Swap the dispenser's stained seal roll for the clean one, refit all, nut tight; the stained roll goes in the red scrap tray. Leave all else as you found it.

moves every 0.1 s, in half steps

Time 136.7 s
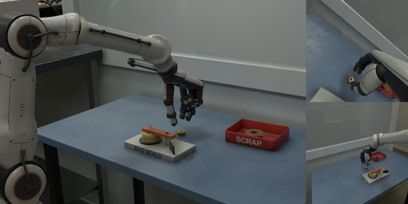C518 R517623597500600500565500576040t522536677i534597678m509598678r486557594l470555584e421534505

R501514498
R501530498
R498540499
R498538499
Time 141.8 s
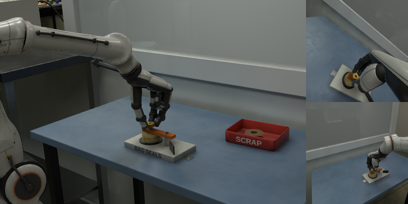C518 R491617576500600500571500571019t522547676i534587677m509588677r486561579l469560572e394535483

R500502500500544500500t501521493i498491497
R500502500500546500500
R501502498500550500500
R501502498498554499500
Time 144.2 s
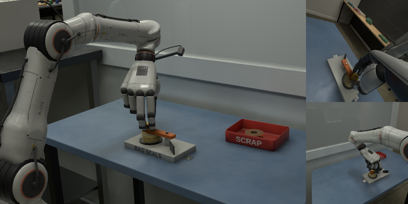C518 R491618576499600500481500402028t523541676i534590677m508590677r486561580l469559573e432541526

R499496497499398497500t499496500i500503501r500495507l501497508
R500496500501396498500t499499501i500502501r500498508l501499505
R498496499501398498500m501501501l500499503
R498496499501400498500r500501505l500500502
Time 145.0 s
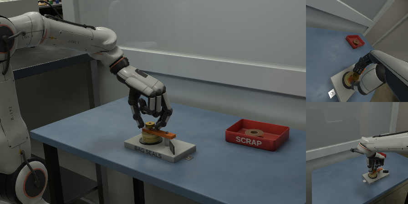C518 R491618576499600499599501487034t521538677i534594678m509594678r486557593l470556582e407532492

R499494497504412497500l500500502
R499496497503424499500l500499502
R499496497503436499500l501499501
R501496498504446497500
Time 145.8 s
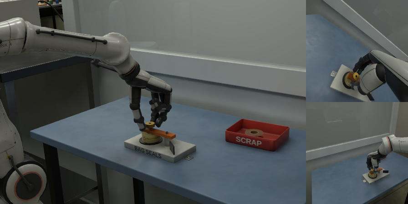C518 R491618576500600499572501570034t521538677i534594678m509594678r486557593l470555584e394535482

R501498498502458501500
R501498498502458501500
R503498499502456501500
R502498501502452501500
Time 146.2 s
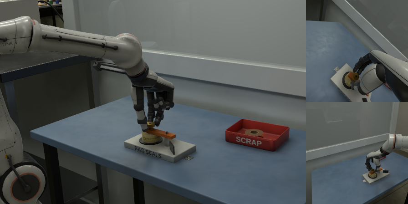C518 R491618576501600499549500587034t521538677i534594678m509594678r486557593l470555584e396534487

R500498500502446501500
R501498498501442503500
R503498499501436503500
R502500501501428503500
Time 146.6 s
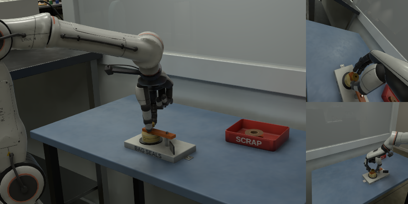C518 R491618576501600500500500600034t521538677i534594678m509594678r486557593l470555584e405532494

R500500500499420502500t500502500i500499500m500499500
R500500500499434502500t500506500i500495500m500494500
R503500499498460504500t500506500
R501498498498482504500t500506500i500495500m500494500
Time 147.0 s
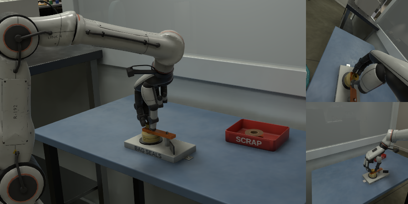C518 R491618576501600500461500592026t522542677i534590678m509590678r486557593l470555584e418533500

Rt500500499i500495500m500495500
R500498500t500506498i499498499m500497498
Rt501515496i499495498m499494497r500501497l500501497
Rt502523493i498493497m499491495r500500496l501500496
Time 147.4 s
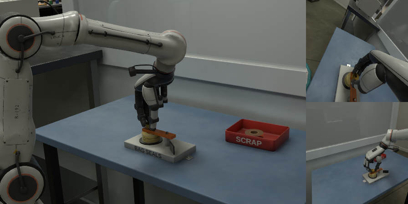C518 R492618576500600500459500591021t522545676i533586677m509587678r486557592l470556583e420533501

R498498499500522500500t502529490i498489496m499487494r500500496l501501496
R498498499500558500500t502530490i498488496m499486494r500500496l501501496
R498496499503576499500t502529490r500500496
R498496499503576499500r499501496l500501497
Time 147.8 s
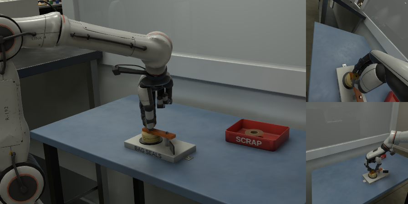C518 R491618576499600499500501600018t522546676i533585677m508587677r486557587l470557578e410532496

R499496502501570498500r499501496l500501497
R499496502502562496500r500501496l500501497
R498496499502558496500
R498496499500554496500r500501497l500501497
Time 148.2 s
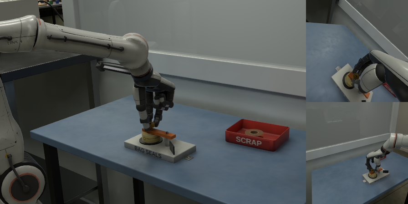C518 R491618576498600500545501589018t521547676i533585677m508587678r486558582l470558575e398533489

R500496500500550496500
R500496500501544498500
R500496500501542498500i498488496r499502499
R500496500499542497500
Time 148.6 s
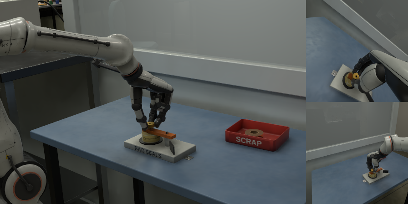C518 R491618576499600500570501571018t521547676i533585677m508587678r486559580l469559573e394535483

R500496500499544497500
R500496500501546498500r500502499
R500496500500548500500
R500496500498552499500
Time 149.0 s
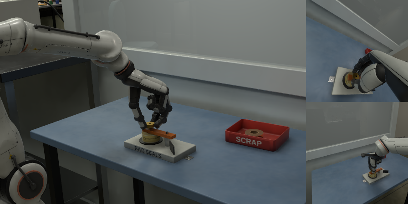C518 R491618576499600501592500539018t522547676i533585677m508587678r486561580l469559573e396535481

R500496500498558499500
R500496500498568499500
R501496498500576500500
R503496499499586502500
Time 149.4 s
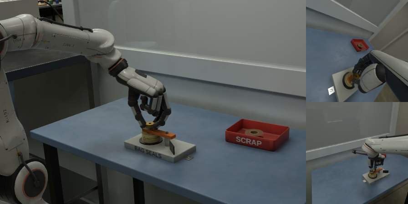C518 R491618576501600502599500486018t522547676i534586677m508587678r486561580l469559572e403533486

R503496499496596503500
R501496498496602503500
R501496498497602501500
R501496498498604504500
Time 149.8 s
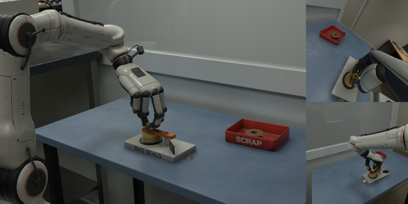C518 R491618576502600501562500421018t521547676i534585677m508586678r486561580l469559572e415533507

R501496498498604504500
R500496496498602504500
R500496496500602504500t502527490
R499496497501602503500
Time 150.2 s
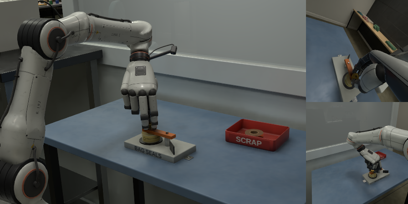C518 R492618576502600500489500401018t521546676i534585677m508586677r486561580l469559572e429539524

R497498496501600503500t501523492i498490496m500490495
R497496496503574504500t501510497i499496498m500495498
R497496496502540505500t501500500i500501500m500501500
R496496498503510504500t501499500m500501500
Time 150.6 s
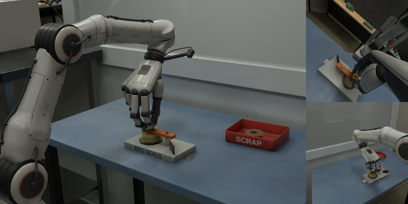C518 R492618576501600499446500416021t521544677i534586677m508587678r486561580l469559572e438544529

R498498499503488504500t501499500i500502501m500502500
R496498498501456503500t500499500i500502500m500502500
R498500499500420500500t500496500i500505500m500504500r500500501l500500501
R496498498500402500500t500495500i500506500m500505500r500500504l500500504
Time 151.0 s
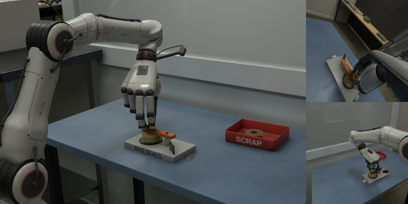C518 R492618576500600500485500401028t521541677i534590677m508591678r486561580l469559573e433541527

R496498498500400500500m501504500r500499506l500499505
R498498499501398498500r500495507l501497508
R498498499501398498500t500501500i500501500r500497508l501498505
R498496499501398498500t500501500r500500505
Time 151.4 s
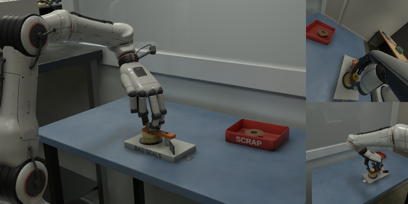C518 R492618576499600500558500419034t522539677i534593678m509594678r486557590l469557581e420535514

R498496499501398498500r500501504l500500502
R496498498501398498500r500500503l500500502
R497498496501400498500
R497498496503404499500l501499502
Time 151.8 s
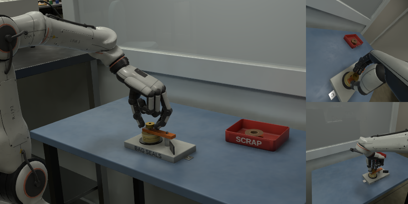C518 R492618576499600498598501482033t522539677i534594678m509594678r486558593l469557583e408532493

R499498497504410500500
R499498497505420498500
R499496497504432497500
R499496497503442499500
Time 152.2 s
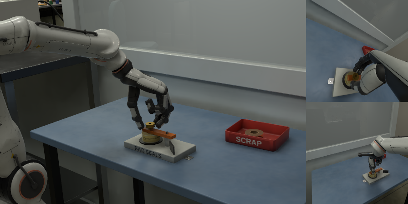C518 R491618576500600498592501538033t522539677i534594678m509594678r486558593l470556584e398534482

R501498498503448499500
R501500498504454500500
R501500498504458500500
R501498498503458499500
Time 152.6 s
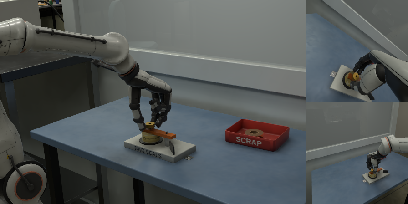C518 R491618576500600499576501565033t522539677i534594678m509594678r486558593l470556584e394535482

R501498498502458501500
R503498499502458501500
R503500499502456501500
R500500500501452503500
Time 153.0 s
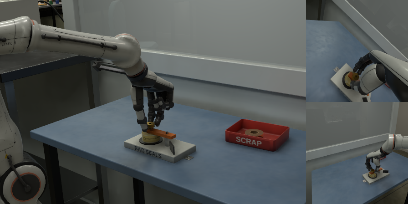C518 R491618576501600499547501588033t522539677i534594678m509594678r486558593l470556584e396534486

R502498501503450504500
R502498501503444504500
R503500499501438503500
R503500499501432503500
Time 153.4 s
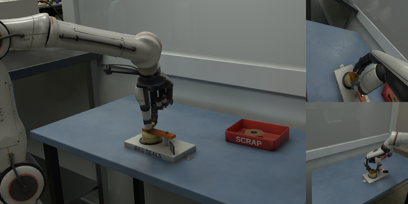C518 R491618576501600500504500600033t522539677i534594678m509594678r486558593l470556584e404533493

R500500500501424503500
R500500500501428503500t500505500i500497500m500496500
R503500499498452504500i500491500m500495500
R503500499498476504500t500505500i500491500
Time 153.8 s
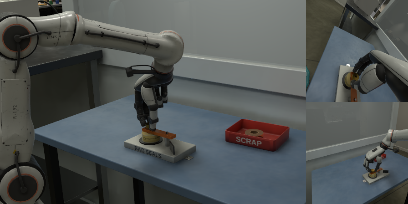C518 R491618576501600500463500593027t522542677i534590678m509591678r486558593l470556584e418533500

Rt500501500i500496500m500495500
R500500500501498503500t499499500m500495500
Rt500504499i499499500m500499500
Rt501516495i499493498m500496497r500500497l500500498
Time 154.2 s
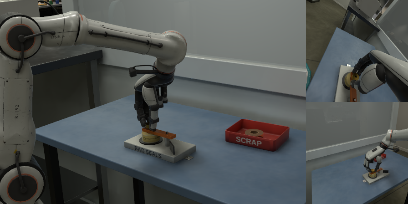C518 R491618576500600500459500591022t522543677i534586678m509587678r486558593l470556584e420533501

R500498500500514500500t501518495i499492498m500495497r500500496l501501496
R500498500500548500500t501517495m500494497r500500496
R498498499500574500500t501519494i498492497m499492497r500500496l501501496
R498498499501578498500t502523493i498490497m499491496r500500496l501501497
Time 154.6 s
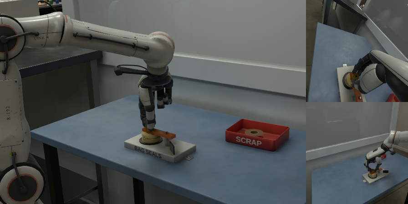C518 R491618576499600499489501599020t521545676i534584678m509587677r486558589l470557580e412532497

R498496499502570496500t503526491i498488496m499489495r500500496l500501497
R498496499502564496500t504529490i498487496m499487495r499501496l500501497
R500498500502558496500i497487495r499501496l500501497
R500498500499554497500r500501496l500501497
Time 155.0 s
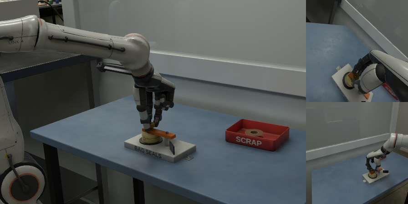C518 R491618576499600500543501590018t521546676i534584678m508587677r486558583l469558575e399533489

R498496499499550497500r500501496l500501497
R500496500500546496500
R501496498501544498500r499502498
R501496498501542498500
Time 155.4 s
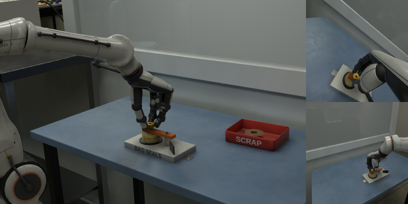C518 R491618576499600500571500570018t521546676i534585678m508587677r486560580l469559573e394534484

R500498500499542497500
R500496500498544499500
R500496500500548500500
R501498498500552500500
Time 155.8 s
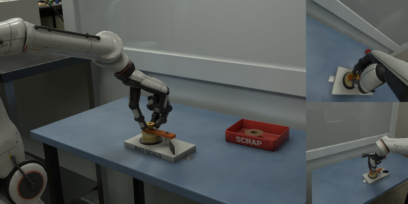C518 R491618576500600501591500541018t521546676i534585678m508587677r485560580l469559573e396535481

R501496498498556499500
R501496498498564499500
R501496498498574499500
R501496498499582502500
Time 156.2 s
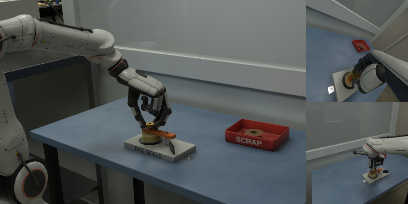C518 R491618576501600501600499491018t522546676i534585678m508587677r485560580l469559573e403533485

R501496498499592502500
R501496498497600501500
R501496498496602503500
R501496498498602504500
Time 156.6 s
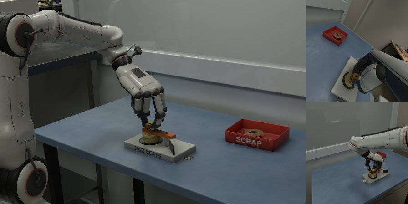C518 R492618576501600501573500432018t522546676i534585678m508587677r485560580l469559573e414533505

R501496498498604504500
R499496497500602504500
R499496497500600504500
R499496497500602504500
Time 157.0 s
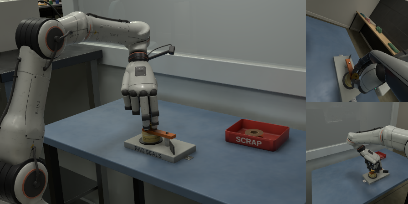C518 R492618576501600500494500400018t522546676i534585678m508587677r485560580l469559573e428539524

R497496496501602503500
R497496496501582503500t501514496i499492498m500494497
R497496496501548503500t500501500i500500501m500499500
Rt500499500i500501500m500501500
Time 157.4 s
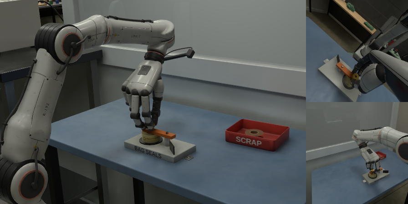C518 R492618576501600499446500416021t522544677i534586679m508587678r485560580l469559573e438544529

R496496498502494501500t500499500i500502500m500502500
R498498499502466501500t500499499i500502499
R499500497499430502500t500499500i500503500m500503500
R499500497500406500500t499495500i499506500m500505500r500500504l501498503
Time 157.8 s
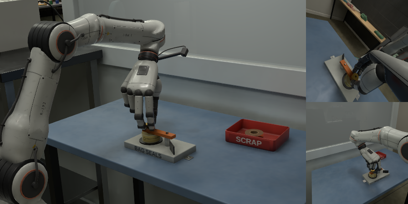C518 R492618576500600500479500402027t522542676i534589678m508590678r485560580l469559573e434542528

R498498499500398500500i500506500r500498505l501497505
R498496499499396497500t499497500i500504500m501503500r501496506l501497508
R498496499499398497500r500498507
R498498499501398498500r500499506l501499505
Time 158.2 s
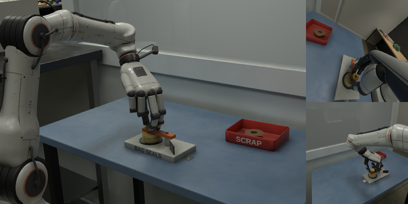C518 R492618576499600500553500415035t522538677i534594678m509594678r486557588l470556581e421535516

R498498499501398498500r500501505
R497498496501398498500t500501500r500500503l500500503
R497496496501398498500r500500503
R499498497503402499500
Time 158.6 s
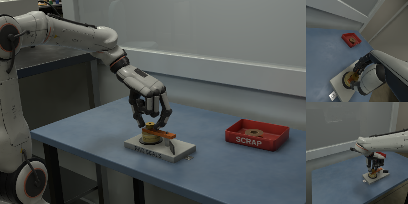C518 R492618576499600499594501467034t522539677i534594678m509594678r486557593l469555584e409532495

R498498499504408497500
R498498499504416497500
R497498496504428497500
R499498497503438499500
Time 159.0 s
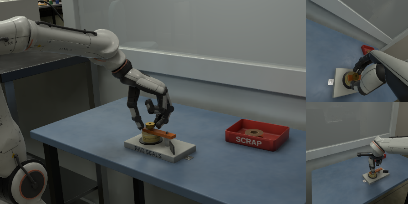C518 R491618576499600498594501535034t522539677i534594678m509594678r486557594l469555585e399534482

R501498498503446499500
R501498498504452500500
R502500496504456500500
R502500496503458499500
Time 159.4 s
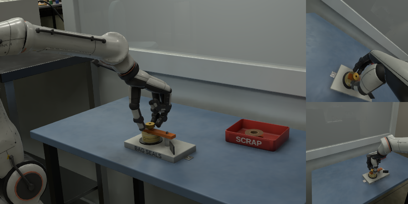C518 R491618576500600499575501566034t522539677i534594678m509594678r486557594l469555585e395535482

R501500498503458499500
R503498499502458501500
R503500499502456501500
R500500500502454501500
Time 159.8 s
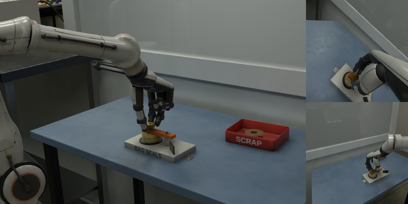C518 R491618576500600499549500587034t522539677i534594678m509594678r486557594l469555585e396534486

R501500498502450501500
R503500499502446501500
R503500499501440503500
R501502498499432502500
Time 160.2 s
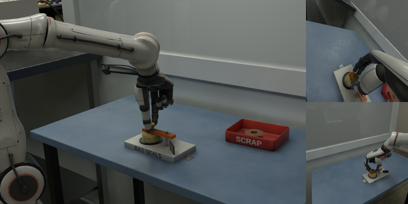C518 R491618576501600500508500600034t522539677i534594678m509594678r486557594l469555585e403533492

R501502498499424502500
R502502501498424504500t500502500i500497500m500498500
R502502501500446504500t500508500i500495500m500492500
R501502498500470504500t500505500i500495500m500490500
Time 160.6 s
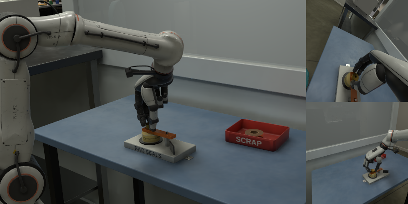C518 R492618576501600501462500593027t522542677i534590678m509589678r486557594l469555585e418533500

Rt500499500i500495500m500495500
R500500500i500495500
Rt500508498i499498499m500498499
Rt501520495i499494498m499492497r500501496l501501497
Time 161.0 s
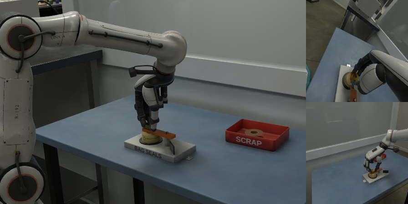C518 R492618576500600500459500591023t522542676i533586678m509586678r486557594l469556584e420533501

R499500497500506500500t502524493i498492497m499490496r500500496l501501496
R498498499500536500500t502523493i499491497m499489496r500500496
R497498501500568500500t501521494m500490496r500500496l501501496
R498498499501578498500t501522494m500489496r500500496
